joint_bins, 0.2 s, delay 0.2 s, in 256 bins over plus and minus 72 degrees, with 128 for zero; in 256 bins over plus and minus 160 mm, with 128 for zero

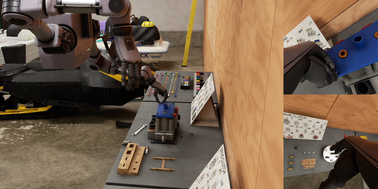R joints 1 118 97 -71 82 -137, 376 -456 1452, -40 23 -89, 71 -54 -46, 96, tips 15 -12 123, 26 105 124, 5 106 125, -16 106 122, -40 102 103. L joints -17 42 95 31 -41 18, 401 519 989, -1 -1 -100, -99 -15 1, 11, tips 17 -34 123, 22 -60 124, 5 -60 125, -12 -43 55, -28 -39 51. Torso joints 698. Base. Camera 605 -1488 1753, -15 93 -33, 99 15 -2

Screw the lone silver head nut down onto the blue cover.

128 128 128 128 128 128 255 128 128 128 128 128 128 128 128 128 128 128 128 128 128 128 138 116 124 105 104 161 25 128 128 128 128 128 128 128 128 128 128 128 128 128 128 128 128 128 128 128
